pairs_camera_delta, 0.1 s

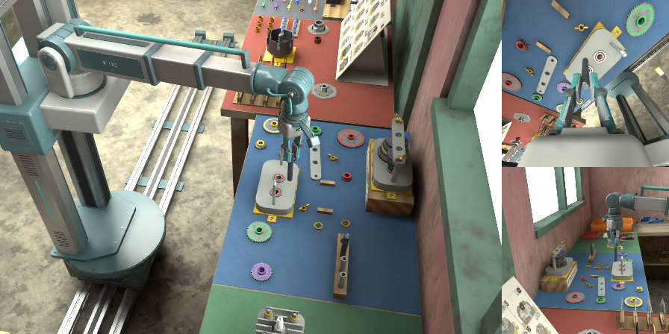R 110 -35 1383, 0 70 71, -87 36 -35, 14. Camera 1134, 0 -70 -72

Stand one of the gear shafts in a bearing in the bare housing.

position x=-26 y=-16 z=+32 rotation rx=+0.2 ry=-0.1 rz=+0.1 grip=-14
